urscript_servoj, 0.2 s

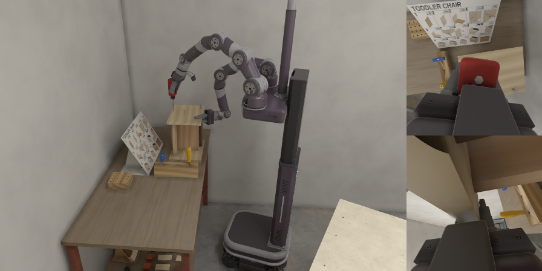R joints -3 81 30 83 -48 -99 80, 472 -6 1047, 65 76 0, 0 0 -100, 22. L joints -18 31 23 71 -12 32 23, 605 39 1251, 40 -1 -92, -6 -100 -1, 46. Torso joints 961. Base. Camera -223 1785 1908, 30 -84 -45, -94 -34 0
servoj([-0.0496, 1.4123, 0.5219, 1.4409, -0.8303, -1.7302, 1.3946]) # right
rq_move(194) # right
servoj([-0.3143, 0.5466, 0.3935, 1.2414, -0.2073, 0.5672, 0.4046]) # left
rq_move(131) # left
set_torso([0.961])
set_base([0.000, 0.000, 0.0000])

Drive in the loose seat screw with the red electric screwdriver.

servoj([-0.0522, 1.4011, 0.5274, 1.4536, -0.8223, -1.7307, 1.3801]) # right
rq_move(254) # right
servoj([-0.3476, 0.4981, 0.4086, 1.2892, -0.1863, 0.5357, 0.3378]) # left
rq_move(158) # left
set_base([0.000, 0.000, -0.0001])
